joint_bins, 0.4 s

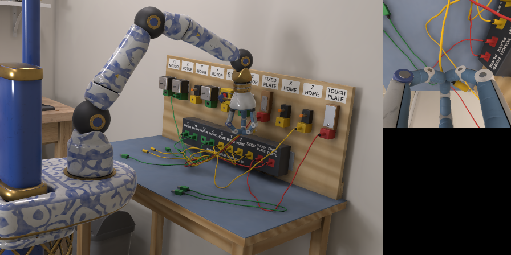R joints 12 25 -13 90 6 58 -3, 538 -188 199, 12 -6 -99, 91 -39 13, 0, tips 0 -11 131, 7 0 134, -7 -1 134. Torso joints 577. Base. Camera -689 -1252 582, 66 71 -23, 74 -67 7

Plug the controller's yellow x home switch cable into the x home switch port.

148 147 148 89 134 144 52 0 128 128 128 128 128 128 128 128 128 128 128 128 128
